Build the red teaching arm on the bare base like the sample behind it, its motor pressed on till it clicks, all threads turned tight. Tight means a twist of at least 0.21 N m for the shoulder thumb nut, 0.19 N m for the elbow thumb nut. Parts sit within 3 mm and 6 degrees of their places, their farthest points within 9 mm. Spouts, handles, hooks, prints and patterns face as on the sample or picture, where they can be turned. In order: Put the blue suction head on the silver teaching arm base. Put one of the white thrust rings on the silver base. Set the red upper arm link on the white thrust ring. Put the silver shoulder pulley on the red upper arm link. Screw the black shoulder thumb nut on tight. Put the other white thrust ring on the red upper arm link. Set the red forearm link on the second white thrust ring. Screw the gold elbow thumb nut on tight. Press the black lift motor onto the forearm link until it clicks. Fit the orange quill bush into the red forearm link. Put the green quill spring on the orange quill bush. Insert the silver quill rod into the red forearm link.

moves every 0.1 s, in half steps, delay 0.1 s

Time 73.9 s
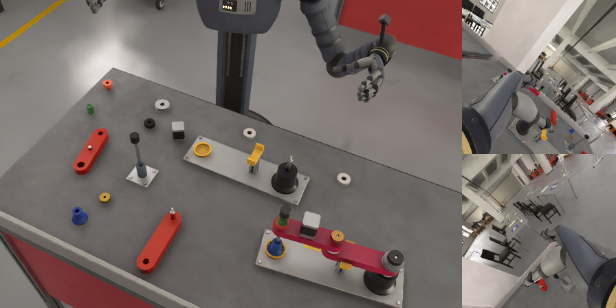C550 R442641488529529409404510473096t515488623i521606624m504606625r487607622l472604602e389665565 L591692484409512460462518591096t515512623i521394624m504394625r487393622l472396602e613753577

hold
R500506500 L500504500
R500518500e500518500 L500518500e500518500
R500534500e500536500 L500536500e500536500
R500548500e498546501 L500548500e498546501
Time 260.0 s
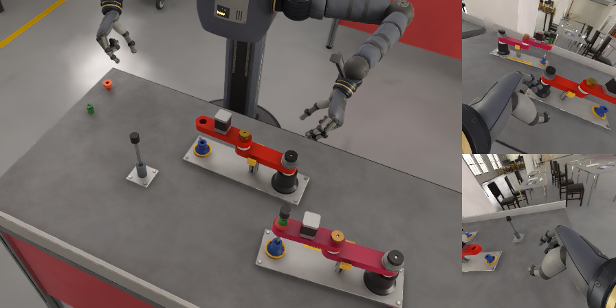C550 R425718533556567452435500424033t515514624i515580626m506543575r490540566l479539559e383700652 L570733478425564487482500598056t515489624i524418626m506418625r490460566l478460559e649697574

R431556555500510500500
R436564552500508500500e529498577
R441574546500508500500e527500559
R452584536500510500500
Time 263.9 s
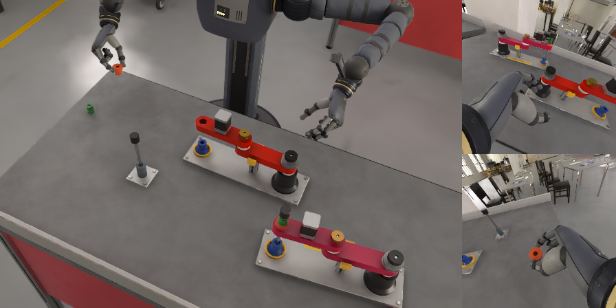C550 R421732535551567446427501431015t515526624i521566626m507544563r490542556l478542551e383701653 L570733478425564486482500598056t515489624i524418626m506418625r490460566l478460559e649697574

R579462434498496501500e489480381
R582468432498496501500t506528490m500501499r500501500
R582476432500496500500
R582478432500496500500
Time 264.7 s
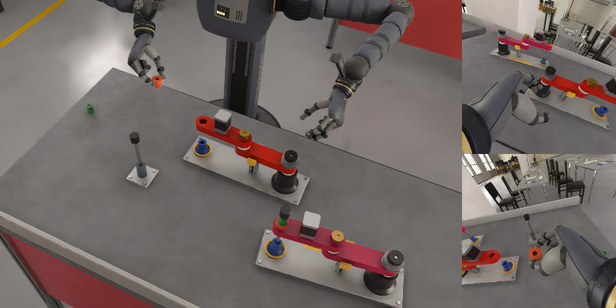C550 R458719506555566449432501427016t518525624i520566626m507545562r490543556l478542550e386694600 L570733478425564486482500598056t515489624i524418626m506418625r490460566l478460559e649697574

R585496430e559496404
R584502431498496501500e564496412
R585508432498496501500t505528490i500471488e567498420
R580512436499496498500
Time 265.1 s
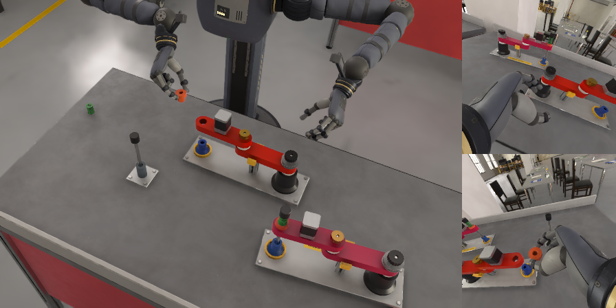C550 R477719490556567451434500425016t518525624i520566626m507545562r490543556l478542550e400693578 L570733478425564486482500598056t515489624i524418626m506418625r490460566l478460559e649698574

R563516449499496498500i502472489
R540520466t499528490i505474490
R518516483
R504510495t496528491
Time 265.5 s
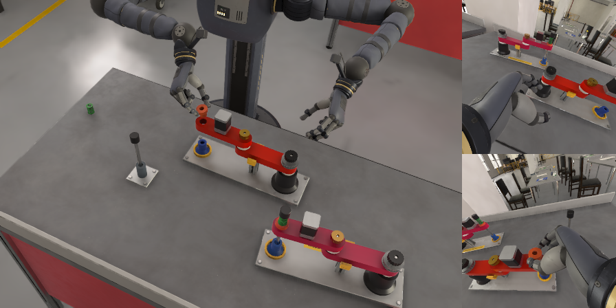C550 R491722479558566453436501423015t524526624i515566625m507545562r490543556l478542550e412695566 L570733478425564486482500598056t515489624i524418626m506418625r490460566l478460559e649697574

Ri502472489
hold
hold
hold
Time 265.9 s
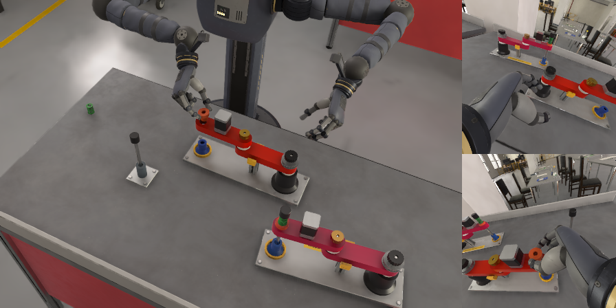C550 R492724478558566452436500423016t520525624i515566625m507545562r490543556l478542550e413696565 L570733478425564486482500598056t515489624i524418626m506418625r490460566l478460559e649697574

R499506503499498506500
R498512504499498513500
R498516501t499528490
R500516500e502500499
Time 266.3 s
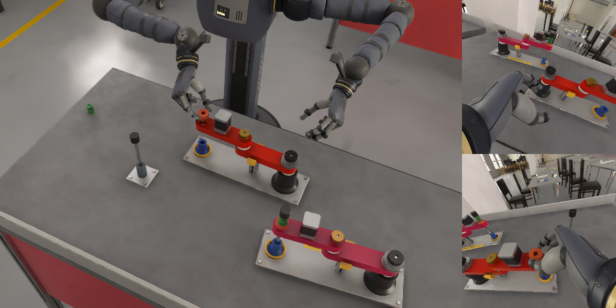C550 R491725479555568452437497422016t520525624i515566625m507545562r490543556l478542550e413696565 L570733478425564486482500598056t515489624i524418626m506418625r490460566l478460559e649697574

R500516500
R498516501t498528490
R498516501
R500516500t495527491
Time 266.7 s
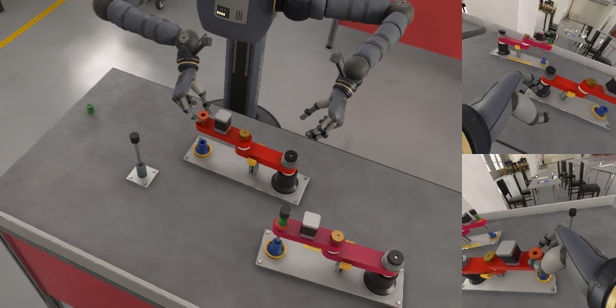C550 R491727479555568452437496422015t521526624i515566625m507545562r490543556l478542550e413696565 L570733478425564486482500598056t515489624i524418626m506418625r490460566l478460559e649697574

hold
hold
R500514500t497514497i502485496
R500512500t501500500i500499500
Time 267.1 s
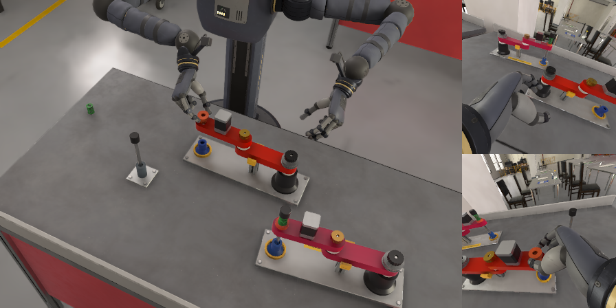C550 R491727479555568452437496423016t522526624i515566626m507545562r490543556l478542550e413697565 L570733478425564486482500598056t515489624i524418626m506418625r490460566l478460559e649697574

Rt500499500i500501500
Rt499497500i500502500
R500506500t498496500i500503500
Rt497493500i500508500m500499503r500499502l500499501
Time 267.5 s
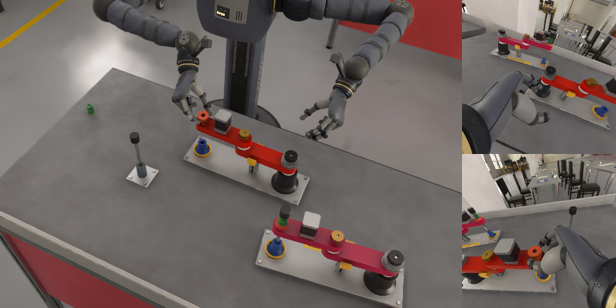C550 R491729479555569453437497422020t522522624i515570626m507545562r490543556l478542550e413697565 L570733478425564487482500598056t515489624i524418626m506418625r490460566l478460559e649697574

Rt496490500i500511500m500498507r500500504l501498505
Rt495493500m500498507r500498506l500499504
Rt496496500m500499507r500499503l501498504
R500496500503500505500t497499500m500500505r500498504l501499504
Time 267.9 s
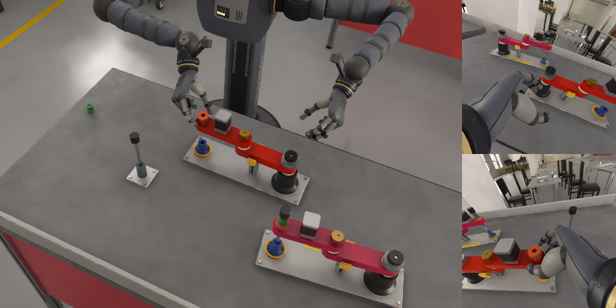C550 R491729479555569452437497422033t517514624i515580626m507543569r490541561l478540555e413697565 L570733478425564486482500598056t515489624i524418626m506418625r490460566l478460559e649697574

R501482497513502516500r500498503l501499504
R503468498524502525500r500499503
R508464497530500531500m500500501r500500502
R506470498526500528500l500500501
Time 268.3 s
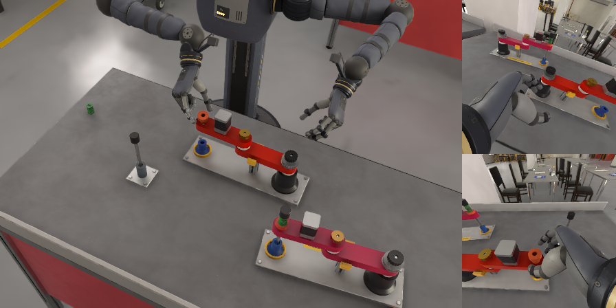C550 R491724478541583464437498423034t515513624i515580626m507543574r490540565l479539559e421687561 L570733478425564486482500598056t515489624i524418626m506418625r490460566l478460559e649697574

R502482499514500515500e528466491
hold
hold
hold
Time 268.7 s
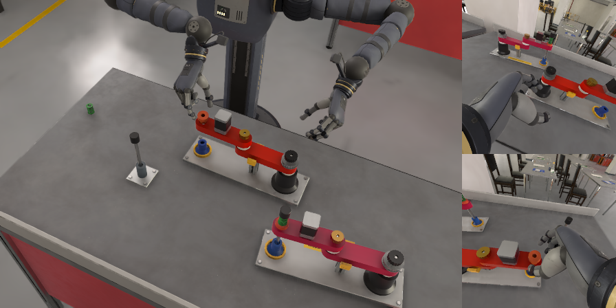C550 R491721478536588469437499422034t515513624i515580626m507543574r490540566l478539560e424682560 L570733478425564486482500598056t515489624i524418626m506418625r490460566l478460559e649697574

R502502499504500507500t500505500i500495500
R503500498509500511500
R505498497510500512500t500505500i500495500
R503498498510500512500t500504500i500494500
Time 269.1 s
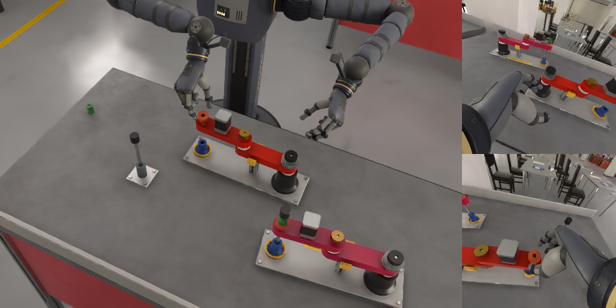C550 R491722478531591473437499422028t515517624i515576626m507543574r490540566l478539560e426681559 L570733478425564486482500598056t515489624i524418626m506418625r490460566l478460559e649697574

R503500498510500512500t500504500i500494500
R504500499510502512500t500504500i500494500
R503500498512502514500t500504500i500493500
R503500498513500513500t500504500i500494500
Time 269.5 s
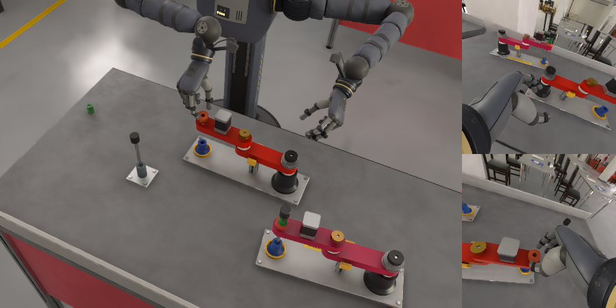C550 R492722478522596481437499423020t516522624i515569626m507543574r490540566l478539560e432679557 L570733478425564486482500598056t515489624i524418626m506418625r490460566l478460559e649697574

R503500498512500511500t499504500i500493500
R502500499509500511500t499504500i500493500
Rt500505500i501493500
R500500500502500503500t500505500i501493500
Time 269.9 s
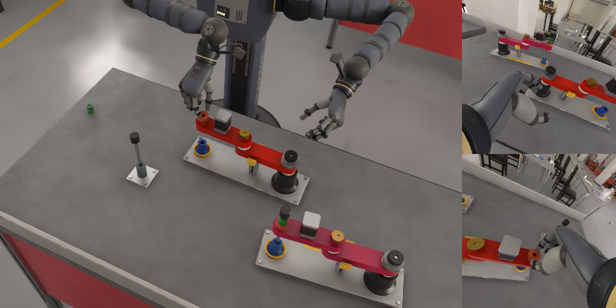C550 R492722478514598489437500423011t515527624i515560626m507543574r490540566l478539560e439678555 L570733478425564486482500598056t515489624i524418626m506418625r490460566l478460559e649697574

Rt500505500i501493500
Rt500505500i501493499
Rt500505500
Rt500506500
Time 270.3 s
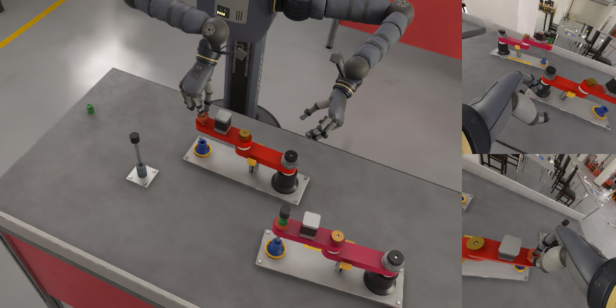C550 R492722478513599490437500423000t515533625i517551625m507543574r490540566l478539560e440678555 L570733478425564486482500598056t515489624i524418626m506418625r490460566l478460559e649697574

Rt500506500
R500500500t500506500
R500504500t500507499
R500510500t499505498i500498499
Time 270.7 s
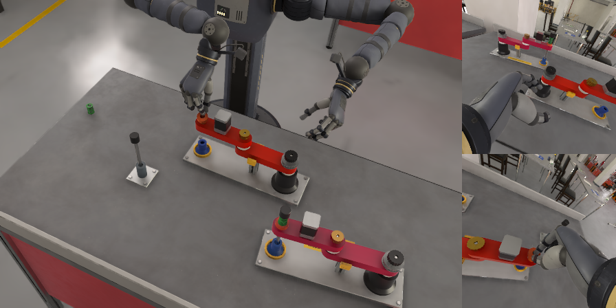C550 R492722478513599489437500423000t516538625i517551625m507543574r490540566l478539560e440677555 L570733478425564486482500598056t515489624i524418626m506418625r490460566l478460559e649697574

R498516501t500508497i501492498m500500499r500500499l501501499
R498520501t500512496i502488496m500500497r500500497l501500497
R497522499t500514495i502486495l501500497
R497528499m500500497r500500497l501500497
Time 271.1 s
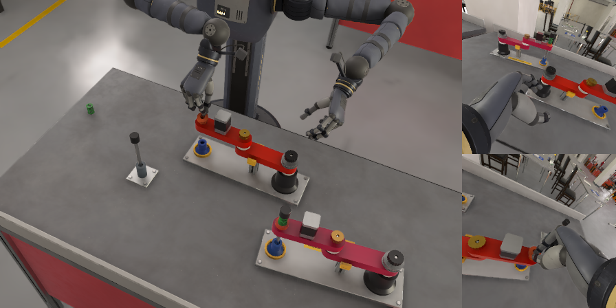C550 R493723479513598489437500423000t517540624i517550625m507543572r490540564l479539558e440678555 L570733479425564486482500598056t515489624i524418626m506418625r490460566l478460559e649697574

R497532499m500500497r500500497l501500497
R497538499m500500497
R497544499t500512496m500500497r500500497l500500498
R494546499m500500497l500500498
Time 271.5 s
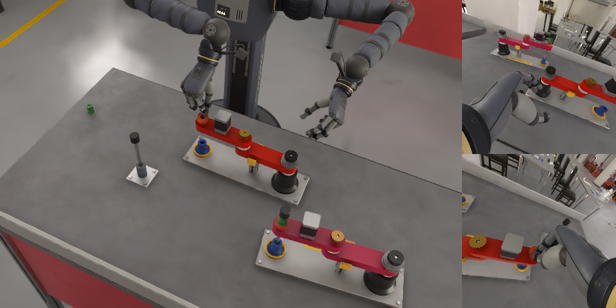C550 R493725479514598489437500423000t516540624i517549625m507543568r490540560l479539554e439680555 L570733479425564486482500598056t515489624i524418626m506418625r490460566l478460559e649697574

R497534495t500514496m500500497r500501497l500501498
R498534497t499509497i501493497m500501498r500501499
R498540497r500502500l500501500
R498544497m500500501l500501501
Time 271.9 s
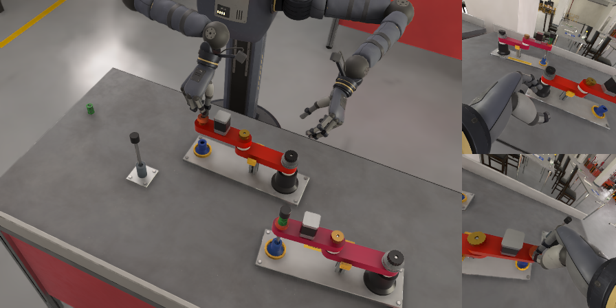C550 R493726479514598488437499423000t516539624i517549625m507544565r490540558l479540552e439680555 L570733479425564486482500598056t515489624i524418626m506418625r490460566l478460559e649697574

R498546497m500500502r500501501
Rr500500501l500500501
hold
Rm500500501r500500501
hold
R498546497
R498550497
R499552496
R501554497t499509498
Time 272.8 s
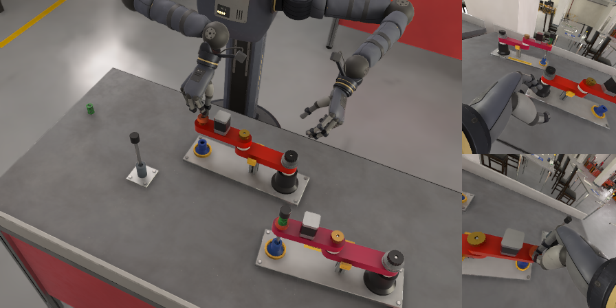C550 R493726479514598487437499423000t516539624i517549625m507544567r490542560l478541554e438681555 L570733479425564486482500598056t515489624i524418626m506418625r490460566l478460559e649697574

hold
hold
R499556496
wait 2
R498514494506500501500l501500501
R501516497t499504499i500499499m500500502r500500502l500500502
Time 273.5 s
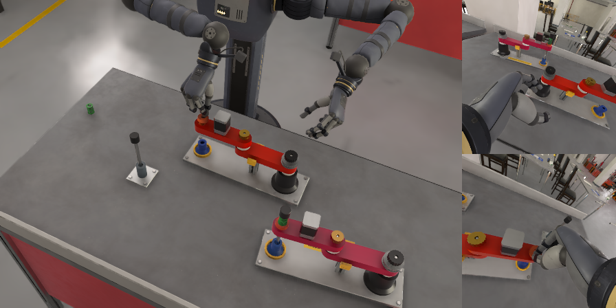C550 R493726479514598487437499423000t517539624i517549625m507544567r490542560l478540554e439680555 L570733479425564486482500598056t515489624i524418626m506418625r490460566l478460559e649697574

R502506499t499497500i499507501m500499505r500499505l500499504
R502492506t499494500i498513501m500500506l500499504
R501490502t499494500r500499503l501499503
R500494500i499509499r500500502l500500502
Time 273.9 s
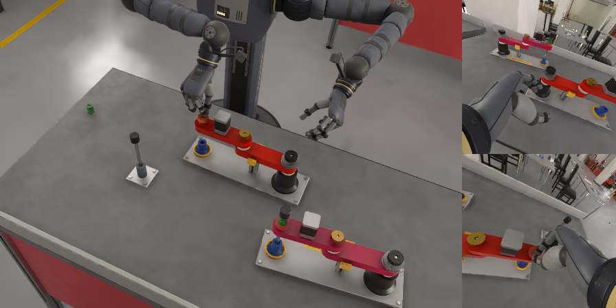C550 R493725479514598489437501423000t515535625i516555626m507544573r490541564l479539558e439680555 L570733478425564486482500598056t515489624i524418626m506418625r490460566l478460559e649697574

Ri500506499l500500501
Ri500502500
hold
hold
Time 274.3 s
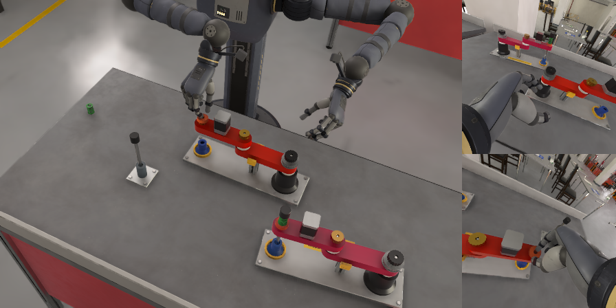C550 R493724479514598489436500423006t515533625i516562625m507544574r491541566l478539559e439680555 L570733478425564486482500598056t515489624i524418626m506418625r490460566l478460559e649697574

hold
R498498497t500506500i500496500
R496496493
R496494491t500506500i500495500
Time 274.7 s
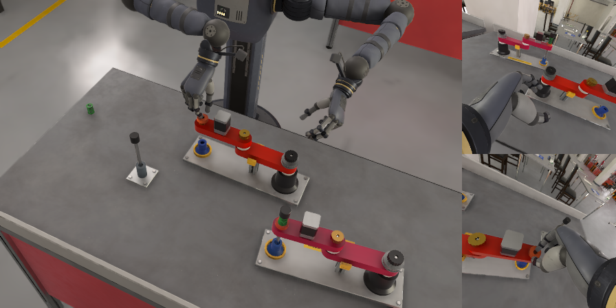C550 R493724479514598489436500423004t515534625i516561625m507544574r491541566l479539559e439679555 L570733478425564486482500598056t515489624i524418626m506418625r490460566l478460559e649697574

R497494492t500505500i501495500
R497496495t500505500i501495500
Ri501495500
Rt500502499i500497500
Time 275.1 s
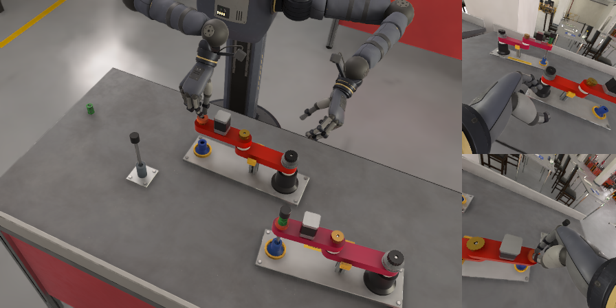C550 R492723477514598489436500423000t515541625i517555626m507544574r491541566l479539559e439679555 L570733478425564486482500598056t515489624i524418626m506418625r490460566l478460559e649697574

Rt500507498i500494498m500499499r500500499l500500499
Rm500500497r500500497l501500497
Rt500506498m500500497
Rm500500497r499500497l500500497
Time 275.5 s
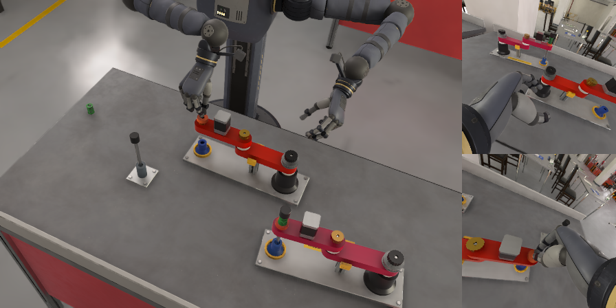C550 R492723477514598489436500423000t515542625i516553626m507544573r491541565l479539558e439679555 L570733478425564486482500598056t515489624i524418626m506418625r490460566l478460559e649697574

Rm500500497r499500498l500501498
R500502500i501496498r500501498
R501506502i501496499
R501512502
R501514502
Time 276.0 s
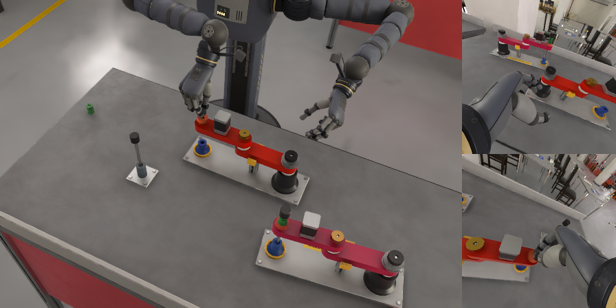C550 R492724477514598489437500423000t515543624i517554626m507544568r490541561l479540555e439680555 L570733478425564486482500598056t515489624i524418626m506418625r490460566l478460559e649697574

R498514501
R499516503501500502500t501506498i501494498
R501520502t501511496i502489495m500500499r499500499l500500499
R503520501t501513495i502487494m500500497r499500497l500500498
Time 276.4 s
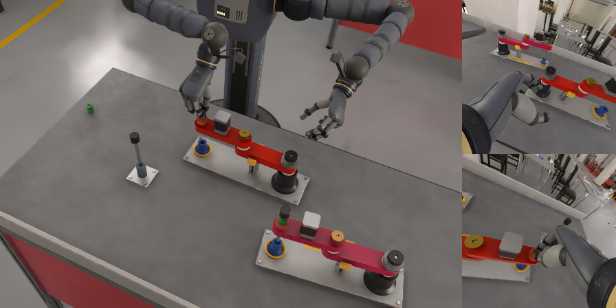C550 R492726478513599489436500423000t515543624i517554626m507544568r490541561l479540555e439681554 L570733478425564486482500598056t515489624i524418626m506418625r490460566l478460559e649697574

R503518501i502486495
R501522502t502512496m500500497r500501497l500501498
R500528500i502486495m500501497l500501498
R500532500r500501498
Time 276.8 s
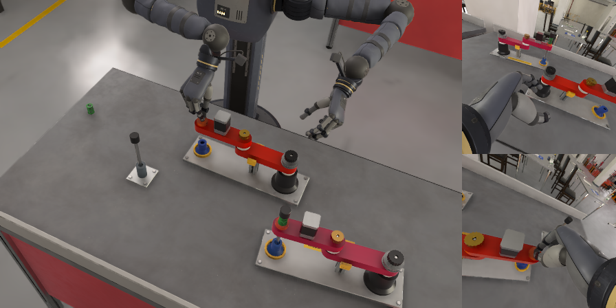C550 R492727478513598488436499423000t515546623i517554626m507544565r490542558l478541553e439682554 L570733479425564486482500598056t515489624i524418626m506418625r490460566l478460559e649697574

R501538497r500501499
R501544497r500501499
R501546497
R501546497
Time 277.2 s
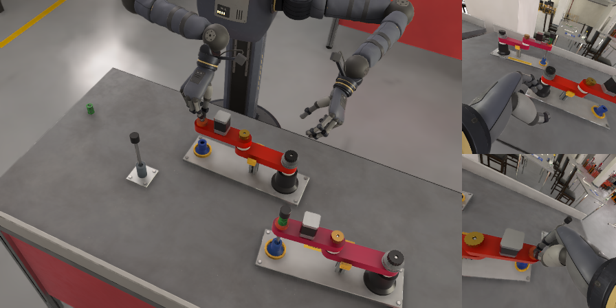C550 R493727479513598487436498423000t516547623i518556626m507545563r490543556l478541551e439682554 L570733479425564486482500598056t515489624i524418626m506418625r490460566l478460559e649697574

hold
hold
R498510494504500499500
R501512497t500503499i500489496m500499502r500499502l501500501
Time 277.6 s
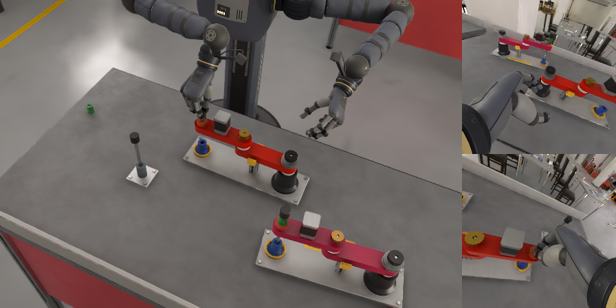C550 R493727479513598487436498423000t516548623i518556627m507545563r490543556l478541551e439682554 L570733479425564486482500598056t515489624i524418626m506418625r490460566l478460559e649697574

R502502499t500493501i499498498m500500506r500498506l501498503
R501490504t500487501i498505499m499499510r500498505l501498507
R499488503t500487501i499506500r500499507
Ri499506500
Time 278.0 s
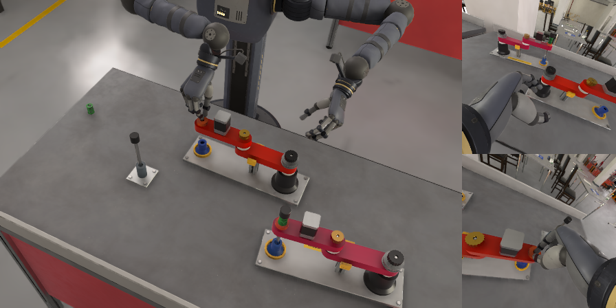C550 R493726479513599489436500423000t515536624i516559625m506544573r490541563l479539557e439681554 L570733478425564486482500598056t515489624i524418626m506418625r490460566l478460559e649697574

R500498500m500500502r500499503l500500502
Rr500500501
R500498500t500497500i499504500r500500501
R497494502499502498500t500488500i499512500
R490486507498504497500t500487500i499513500
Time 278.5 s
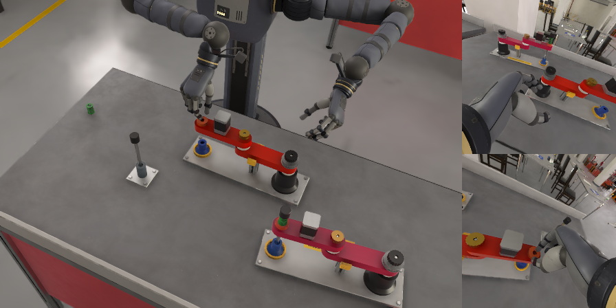C550 R493725479513598489436500423008t515531624i515563625m506544575r490540566l479539559e438681555 L570733478425564486482500598056t515489624i524418626m506418625r490460566l478460559e649697574

R470478517496508493500i500510500
R447474528492512491500
R423478539491516489500e418492539
R409484548490516488500e409494550
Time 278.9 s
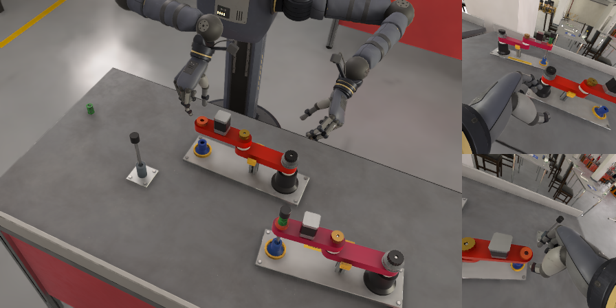C550 R484720483517597483431500428026t515519624i515575625m506544575r490540566l479539559e426679560 L570733478425564487482500598056t515489624i524418626m506418625r490460566l478460559e649697574

R406490550488516489500e407500559
R405494548489516490500
R405500548489516490500
R405504548489516490500
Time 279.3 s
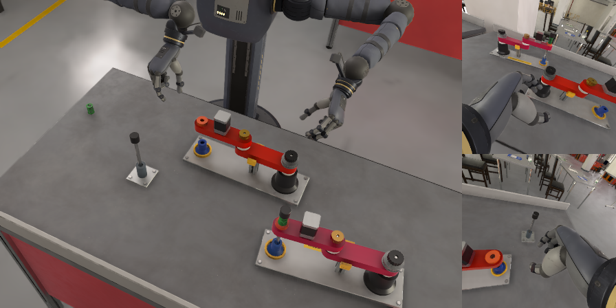C550 R464718493522593471422499437026t515519624i515575625m506544575r490540566l479539559e406681574 L570733478425564487482500598056t515489624i524418626m506418625r490460566l478460559e649697574

R405508548489516490500e429518578
R405512548490516492500e433518584
R405514545488516493500e440524587
R407518544488516493500e445530591
